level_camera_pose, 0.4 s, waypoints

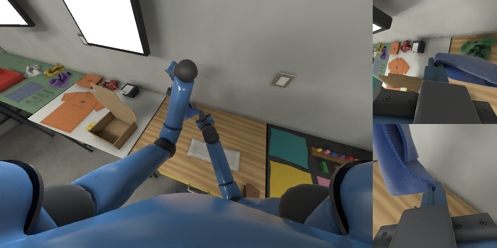R 97 624 508, -14 28 95, 84 -47 26, 4. L -70 387 562, -31 58 75, 71 67 -23, 3. Base. Head 0 56. Camera 1662, 0 83 56, 100 0 0
R524656377486528595584453526004 L483597391469558575571567477003 B500500500 E500500

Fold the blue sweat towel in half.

R528652374486533593575442532006 L478600386484564575585547478000
